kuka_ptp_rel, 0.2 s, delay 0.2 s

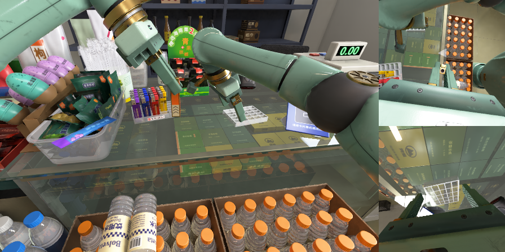R joints 119 12 -91 49 128 -143 -11, 691 -217 41, 8 -46 -89, 99 16 0, 97. L joints 123 13 -69 68 -101 110 -68, 568 -30 173, -6 -54 -84, -99 11 0, 11. Torso joints 163. Camera 239 -12 292, 82 -12 -55, -14 -99 0

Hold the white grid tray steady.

R: PTP_REL {A1 -1.16, A2 0.57, A3 0.15, A4 1.07, A5 -1.48, A6 1.24, A7 -0.13}
L: GRIP(0.5)
